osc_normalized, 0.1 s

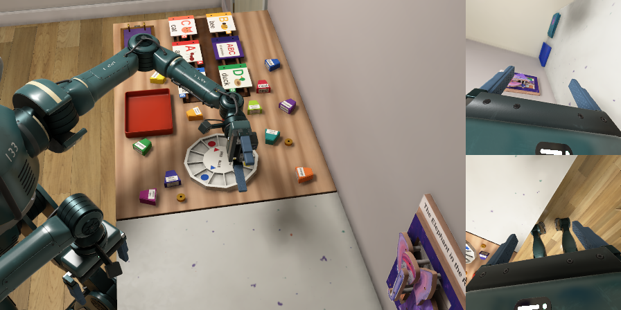R 417 2 227, 0 0 -100, 0 -100 0, 110. L 497 395 229, 70 -70 -16, -18 5 -98, 110. Base. Camera 948 -281 1173, -40 55 -73, 81 58 0

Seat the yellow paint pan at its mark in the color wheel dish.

[0.000, 0.000, 0.000, 0.000, 0.000, 0.000, -1.00, -0.099, 0.103, -0.044, 0.046, 0.083, -0.062, -1.00, 0.000, 0.000, 0.000]
